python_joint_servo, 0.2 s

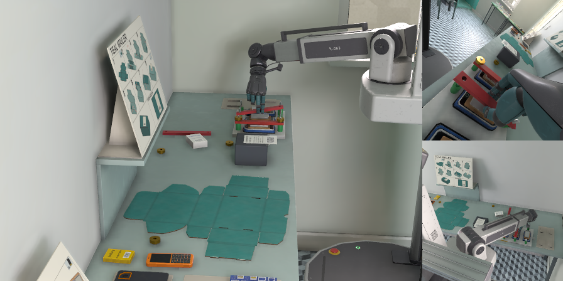R joints 28 77 96 30 -98 -125, 518 -157 66, 0 0 -100, -9 100 0, 17, tips 15 29 122, 23 60 122, 7 61 122, -8 29 65, -17 31 56. Torso joints 697. Base. Camera 229 2392 941, 17 -91 -37, -98 -19 0
arm.servo_j([0.494, 1.343, 0.096, 0.529, -1.710, -2.179])
arm.gripper.move(0.017)
arm.move_thumb(0.015, 0.029, 0.122)
arm.move_index(0.023, 0.060, 0.122)
arm.move_middle(0.007, 0.061, 0.122)
arm.move_ring(-0.008, 0.029, 0.065)
arm.move_little(-0.017, 0.031, 0.056)
torso.move(0.697)
base.move(0.000, 0.000, 0.000)

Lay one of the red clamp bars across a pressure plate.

arm.servo_j([0.495, 1.330, 0.097, 0.526, -1.700, -2.186])
arm.gripper.move(0.001)
arm.move_thumb(0.019, 0.049, 0.115)
arm.move_index(0.022, 0.051, 0.120)
arm.move_middle(0.006, 0.054, 0.119)
arm.move_ring(-0.008, 0.029, 0.063)
arm.move_little(-0.016, 0.031, 0.058)
